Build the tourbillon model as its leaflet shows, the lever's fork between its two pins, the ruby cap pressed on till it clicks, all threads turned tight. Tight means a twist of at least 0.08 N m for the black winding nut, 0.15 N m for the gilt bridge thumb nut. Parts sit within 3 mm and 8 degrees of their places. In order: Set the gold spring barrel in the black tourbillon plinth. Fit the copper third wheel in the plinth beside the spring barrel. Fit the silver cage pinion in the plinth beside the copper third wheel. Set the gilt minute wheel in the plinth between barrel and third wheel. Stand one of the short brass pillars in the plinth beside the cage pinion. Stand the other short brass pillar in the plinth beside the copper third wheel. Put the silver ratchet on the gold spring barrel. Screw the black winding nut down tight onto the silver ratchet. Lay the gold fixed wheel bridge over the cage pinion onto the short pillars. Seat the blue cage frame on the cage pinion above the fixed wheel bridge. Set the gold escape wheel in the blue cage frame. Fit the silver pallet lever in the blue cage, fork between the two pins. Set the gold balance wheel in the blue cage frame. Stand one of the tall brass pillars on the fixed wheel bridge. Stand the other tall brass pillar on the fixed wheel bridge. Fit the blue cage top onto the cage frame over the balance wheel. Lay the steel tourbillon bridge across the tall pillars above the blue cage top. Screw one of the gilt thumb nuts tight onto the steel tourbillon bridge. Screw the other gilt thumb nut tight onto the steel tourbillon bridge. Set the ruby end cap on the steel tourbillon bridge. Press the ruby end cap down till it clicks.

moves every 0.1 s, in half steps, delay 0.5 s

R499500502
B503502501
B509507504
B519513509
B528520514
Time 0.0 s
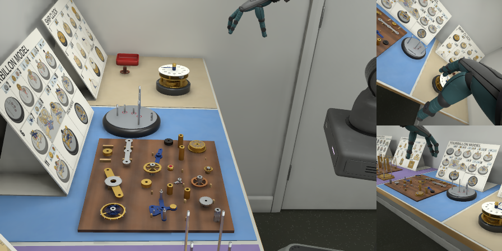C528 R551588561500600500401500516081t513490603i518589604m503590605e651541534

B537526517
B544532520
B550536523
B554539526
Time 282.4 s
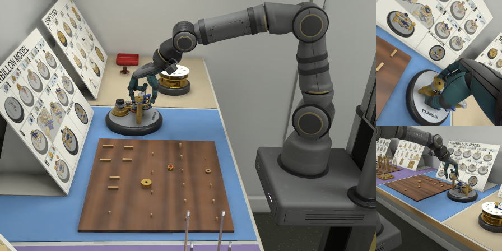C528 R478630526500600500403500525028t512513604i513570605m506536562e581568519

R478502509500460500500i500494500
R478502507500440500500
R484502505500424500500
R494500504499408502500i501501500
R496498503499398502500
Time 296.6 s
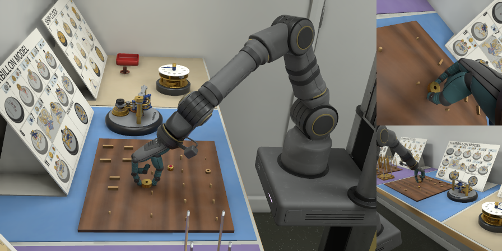C528 R486652458500600500400500495011t513521604i513553605m505537560e569573505

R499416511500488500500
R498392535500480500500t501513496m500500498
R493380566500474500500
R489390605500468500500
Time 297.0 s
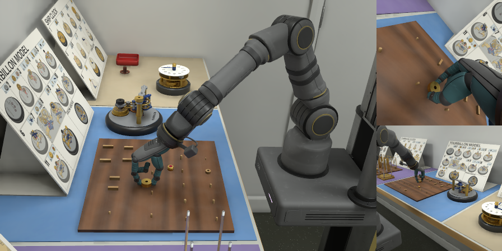C528 R486652458500600500400500495011t513522605i513553605m505537558e569573506

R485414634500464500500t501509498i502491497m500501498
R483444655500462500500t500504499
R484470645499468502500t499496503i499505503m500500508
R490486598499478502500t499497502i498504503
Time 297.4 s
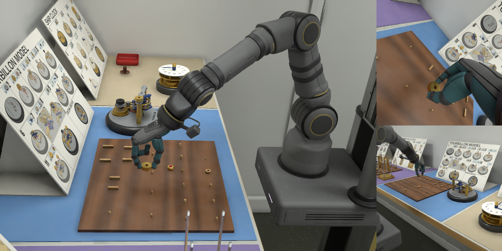C528 R486639460500600500401500488010t513522604i513553605m505537555e573571508

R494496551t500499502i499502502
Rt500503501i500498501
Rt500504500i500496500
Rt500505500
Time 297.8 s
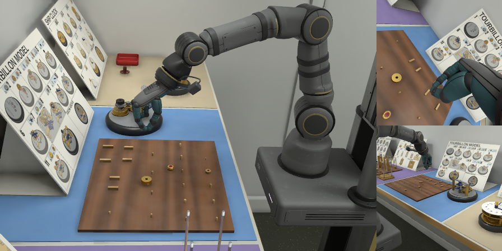C528 R483625483500600500405500469000t513532602i515543603m505537555e582567515

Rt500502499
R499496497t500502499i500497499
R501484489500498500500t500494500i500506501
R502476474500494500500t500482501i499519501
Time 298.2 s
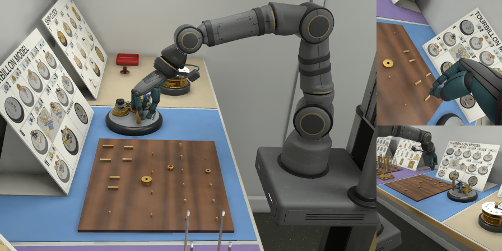C528 R483625490500600500407500464000t513532605i514545606m505537562e582567516

R506478445500486500500t500477500i499525500
R509490417500482500500i499520499
R513512392500476500500
R514536381500474500500
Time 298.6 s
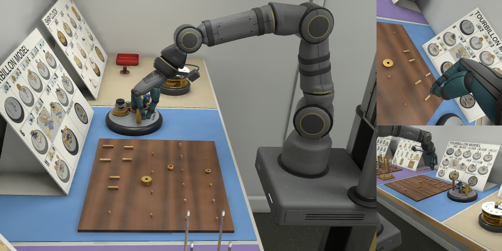C528 R483625489500600500407500464000t513533604i514543606m505537562e582567516

R512566389500470500500t500498500i500502500
R512588407498472499500
R508598437498474499500
R506592462500478500500
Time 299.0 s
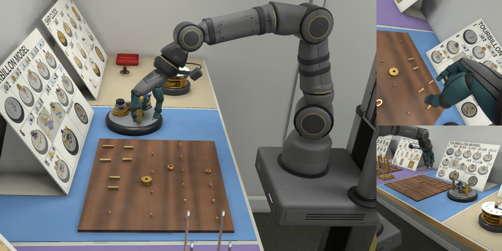C528 R484622479500600500410500456029t513511604i513568606m505537562e581568515

R502574483500484500500
R501552494
hold
R500514500
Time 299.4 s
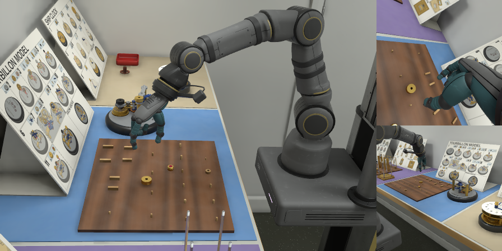C528 R486634463500600500418500443032t513509604i513570606m505537562e574570514

hold
R499502502500498500500
hold
hold
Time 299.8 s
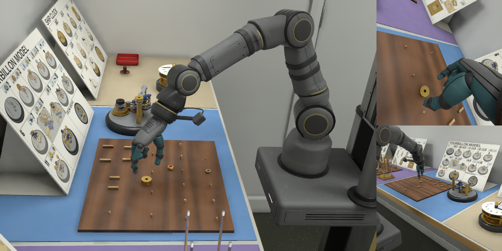C528 R486644461500600500422500438032t513509604i513570606m505537562e570571514

hold
R499510502t500505500i500497500
R499522502t500506500i500496500
R499536502i500496500
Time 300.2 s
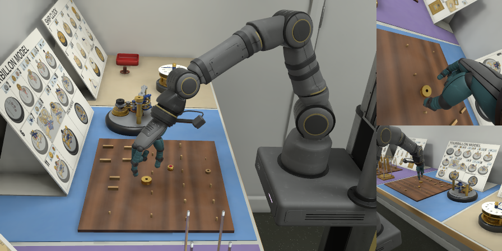C528 R486645461500600500422500437032t513509604i513570606m505537562e570572515

R499542502t500504500i500495500
R499536502t500504500i500495500
R500526500t500504500i500494500
R500514500t500504500i500494500
Rt500504500i500494500
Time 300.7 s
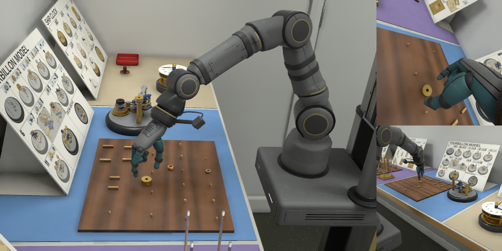C528 R486646461500600500422500437026t513513604i513567606m505537562e569572515

Rt500504500i500494500
Rt500504500i500493500
Rt500504500i500493500
Rt500501500i500496499
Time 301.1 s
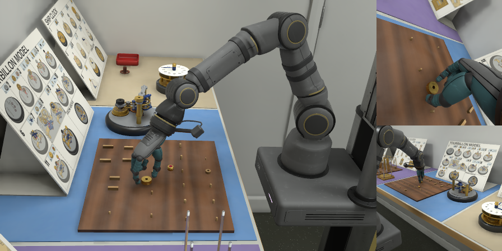C528 R486652461500600500422500437019t513517604i513561606m505537562e567573515

Rt500506498i501492497m500500499
Rt501512497i502488496m500500497
Rt501515496i502486495
Ri502487496m500500497
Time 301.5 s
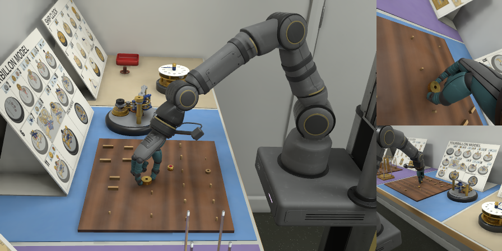C528 R486652461500600500422500437013t513521605i513555606m505537562e567573515

R499496502t501515496m500500497
R499486502
R499470502m500500497
R500444504
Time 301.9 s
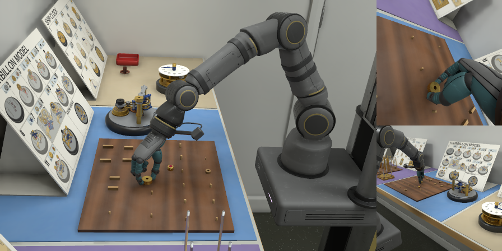C528 R486652461500600500422500437012t513521604i513553605m505537561e567573515

R499418511
R496394534498496499500i503486495m500500498
R493380562
R490390598500492500500
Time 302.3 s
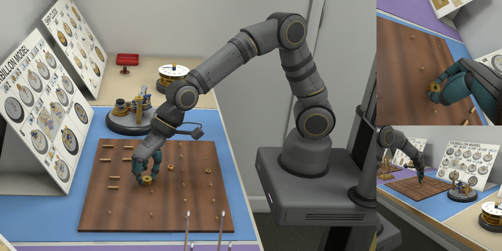C528 R486652461500600500422500437011t513522604i513553605m505537557e567573515

R485412630500492500500i501486496m500501498
R485444652500492500500
R482468666500494500500
R482484671500494500500
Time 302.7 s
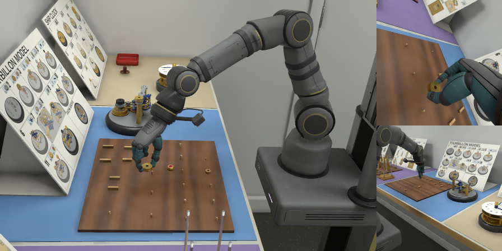C528 R486639463500600500423500436011t513522604i514553605m505537555e572570516

R481494672500494500500
R481498672500492500500
R483500673500492500500
R483500673500492500500
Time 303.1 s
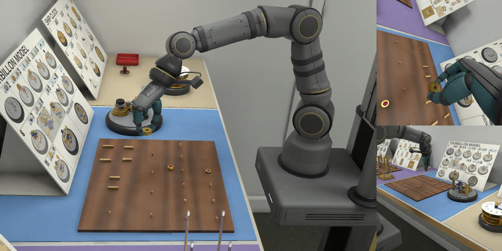C528 R484626482500600500425500433011t513522604i513553606m505538553e577569520

R484502672e463536573
R482502666500494500500e459542576
R485502656500494500500e457550575
R487504635e459548562
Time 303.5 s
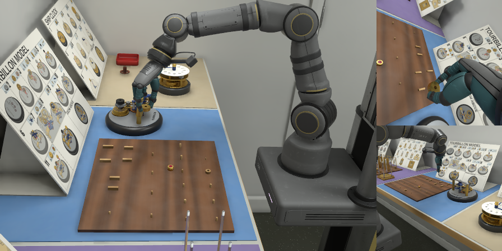C528 R481625509500600500428500431012t513522604i513553606m505538552e575571527

R489510609500496500500
R494514573
R496518543
hold
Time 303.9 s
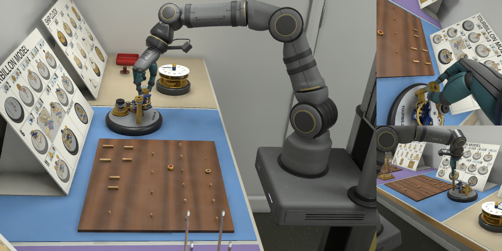C528 R478625535500600500431499428012t513522604i513553606m505538552e569577538

R499508506
hold
hold
hold
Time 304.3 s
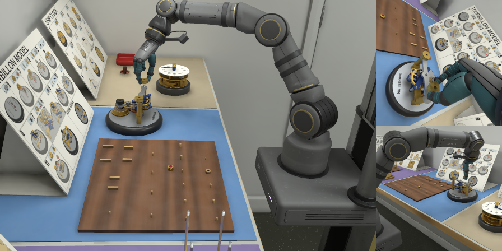C528 R476626550500600499432499427012t513522604i513553606m505538552e565582544

hold
hold
hold
R499500497
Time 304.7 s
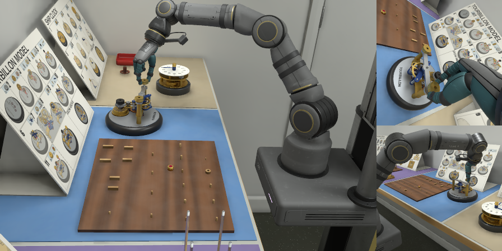C528 R476628553500600500432499427012t513522604i513553606m505538552e564583545

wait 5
R500502500
hold
R500504500
R500506500
R500506500
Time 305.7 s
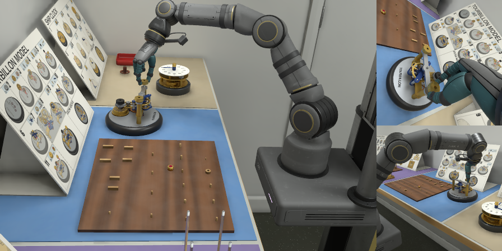C528 R476628553500600500432499427012t513522604i513553606m505538552e564583545

R500506500
hold
hold
hold
R498500499501544498500
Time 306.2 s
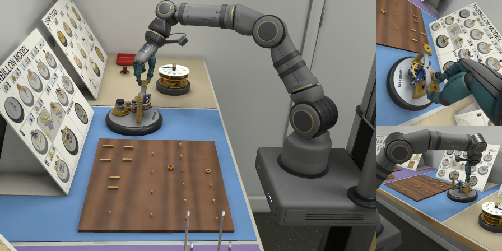C528 R476629553500600500432499427011t513522604i513553606m505538552e564583545

R497500501501586498500
R499500502501614498500
R499500502500614500500
R501500503501606503500
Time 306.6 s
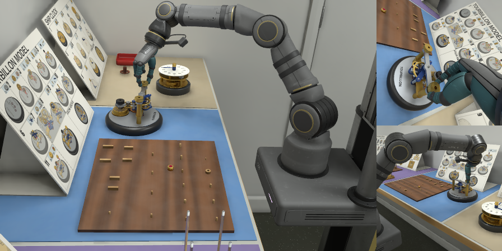C528 R476629553499600500432499427012t512522604i513553606m505538552e564583545

R501500503501596503500
R499500502501584503500
R499500502500572500500
R499500502500548500500
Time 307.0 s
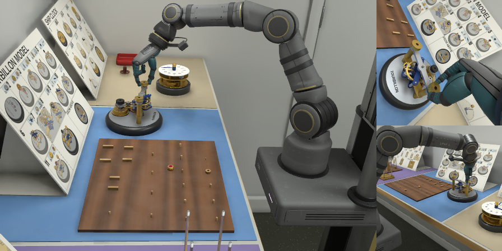C528 R476629553501600500406501466012t512521604i513553606m505538552e571575536

R500500500500528500500
hold
Rt503514496
hold
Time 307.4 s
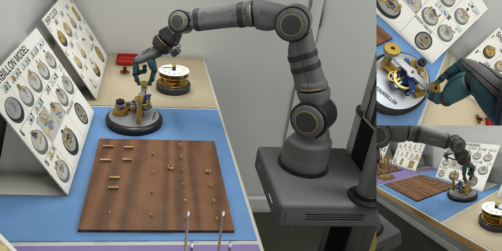C528 R476629553500600500401500513012t511522604i513553606m505538552e575571528

hold
R522500505t503511498i502490497
R542500510t501504499i501496499
R553500511t500499500i500499500
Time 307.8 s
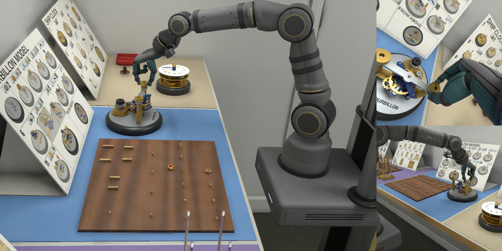C528 R476629553500600500403500525012t511522604i513553606m505538552e576570526

R553500511t498495500i500496499
R543500499t499493501i501493499
R532500485i501494499
R520500474t500493500i501502499m500500501
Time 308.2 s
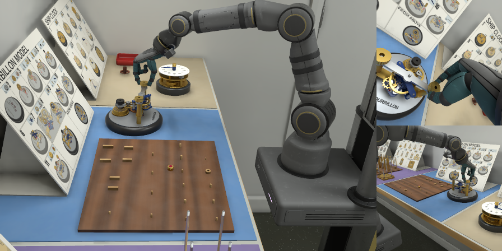C528 R477629553499600500403499525010t514525604i513558607m505538552e577570525

R509498469t500491500i501510499m500497503
R497500467t501493500m500498506
R485500468t501497500i501510499m500499507
R476502472i501509500
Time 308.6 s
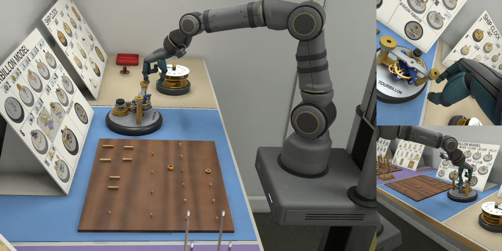C528 R485629554500600500403500526016t512520604i512558606m505538552e583568523

R471502483t500501500i500510500m500501504
R469502500i500510500
R471502512i499510500
R478502525m500500501
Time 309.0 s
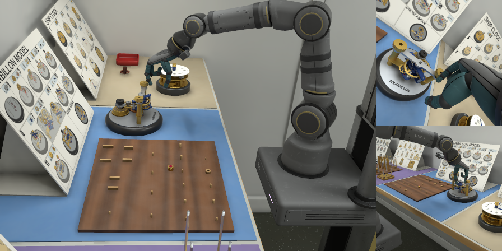C528 R486629550500600500403500526024t513512604i513561605m505536558e585567521

R487500534i499506501
R499500538i499501501
R511498535i499498501
R520500526i499496500
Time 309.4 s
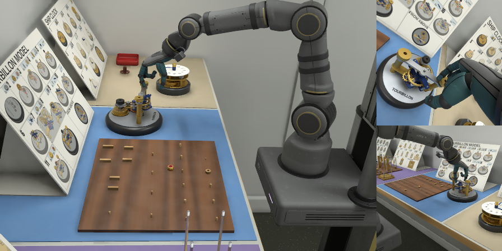C528 R482629547500600500403500525026t513513604i514567604m505537562e583568522

R525500517i499494500
R528500503i500493500
R525500490i501492500
R518500478i501492500
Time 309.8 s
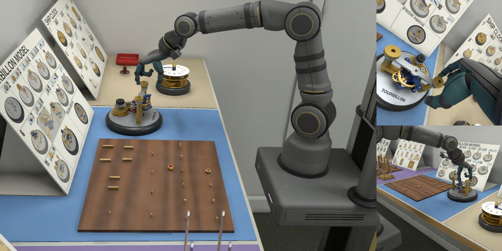C528 R481629553500600500403500525030t513513604i513574605m505537562e580569524

R510500467i502491500
R498500461i502492500
R486500457i502494500
R476502468i502500500
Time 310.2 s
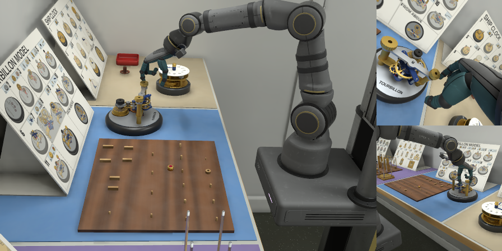C528 R485629555500600500403500525029t513513604i511571605m505537562e583568523

R472502481i501503500
R470502498i501504500
R472500510i500505501
R479502523i500507501
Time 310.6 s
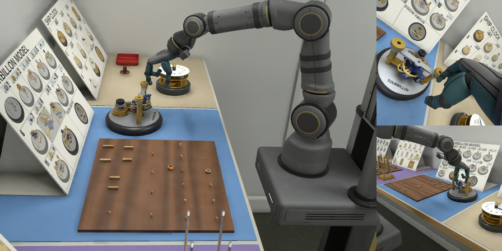C528 R486629550500600500403500526023t513513604i512559605m505537562e584567521

R488500532i499508501
R501500538i498508500
R512500542i497507500
R522500536
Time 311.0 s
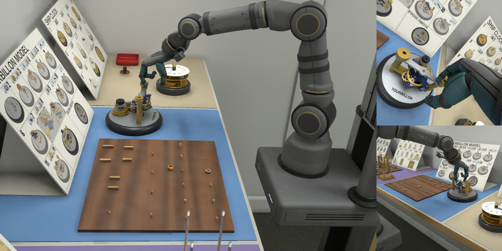C528 R482629548500600500403500525023t513513604i514559605m505537562e581568522

R529500522i498497500
R529500504i498494500
R527500491i499493500
R520500479i500491500
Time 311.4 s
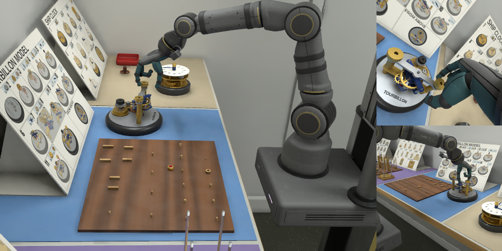C528 R480629551500600500403500525028t513513604i515571606m505537562e580569524

R511500470i502490500
R499500462i502490500
R486500457i502493500
R475502465
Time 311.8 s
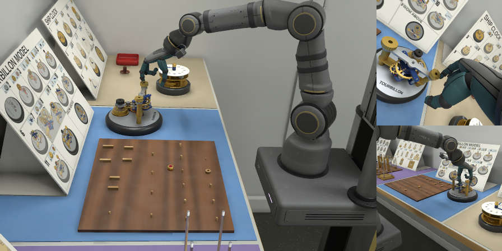C528 R484629554500600500403500525029t513513604i510573605m505537562e583568523

R471502483i501502500
R471502499i500504500
R472500510i500506500
R479500523i500507500
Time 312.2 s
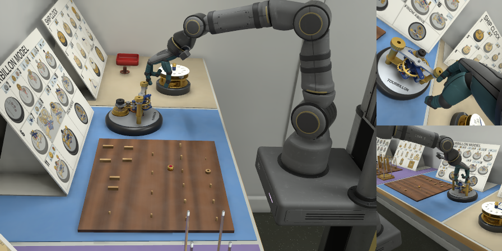C528 R486629550500600500403500526023t513513604i512560605m505537562e584567521

R486500531i499508501
R493500530i498509501
Ri498508501
hold
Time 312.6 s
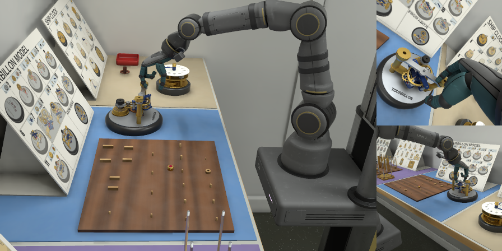C528 R482629548500600500403500525022t513513604i514559605m505537562e582568522

Ri498499499
Ri498497499
Ri499495499
R503500504i499494500
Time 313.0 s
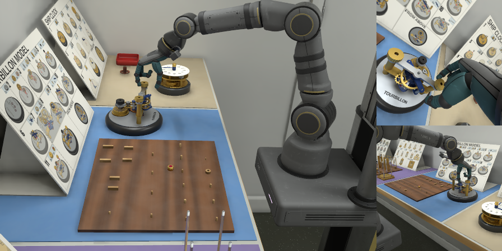C528 R480629551500600500403500525028t513513604i514571606m505537562e579569524

R508500511i500494500
R515500519i500493500
R523500521i500492500
R528500516i501491500
R530500502i501490500
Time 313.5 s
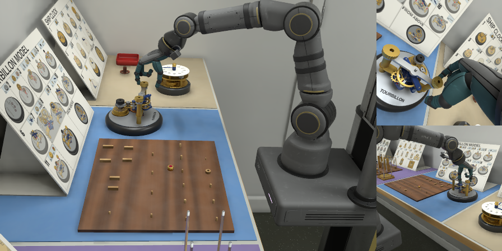C528 R480630552500600500403500525028t513513604i512571605m505537562e579569524

R528498490i502491500
R521500477i502492500
R510498467
R497500462
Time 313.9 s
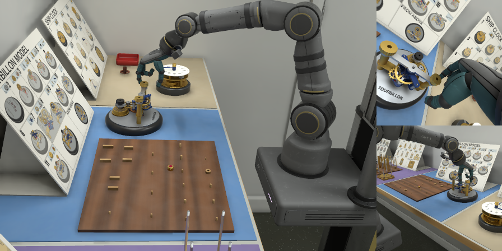C528 R481630554500600500403500525028t513513604i511571605m505537562e580569524

R487500464i501500500
R478502473i501503500
R472502484i500504500
R471502499i500506500
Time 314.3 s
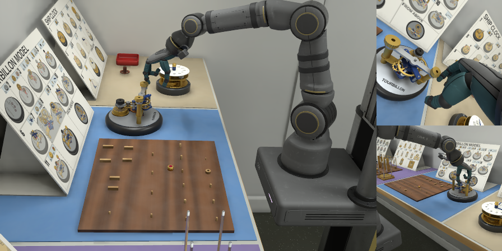C528 R486629553500600500403500526024t513513604i512561605m505537562e584567522

R474500511i499506500
R481500524i499507500
R487500534i499508501
R500500540i498508501
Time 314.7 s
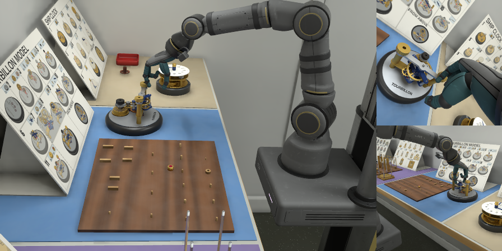C528 R484630548500600500403500525023t513513604i514560605m505537562e583568521

R511500544i498507500
R523502534
R528500519i498497500
R529500504i498495500
